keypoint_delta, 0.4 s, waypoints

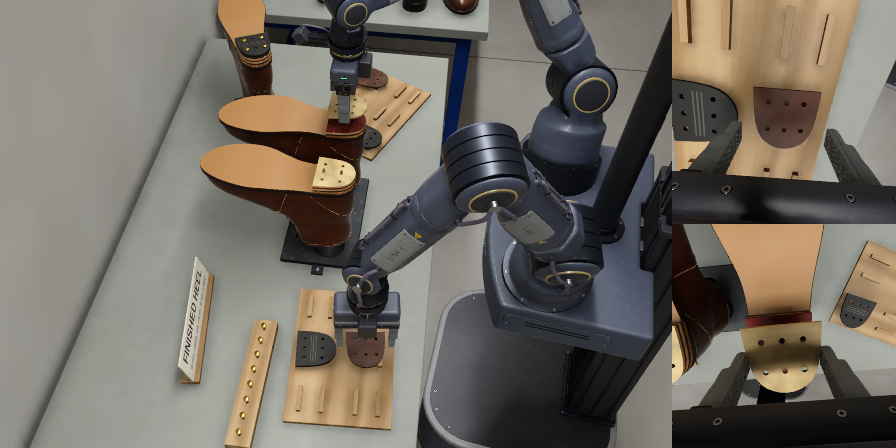R 12 922 1061, 0 100 0, 16 0 99, 70. L 42 1130 659, 0 100 0, 100 0 -1, 82. Base. Camera 1189, -1 77 63, 100 1 0

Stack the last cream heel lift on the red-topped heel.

R498506497501500508499501489 L500499500500501501500501500 B500500500
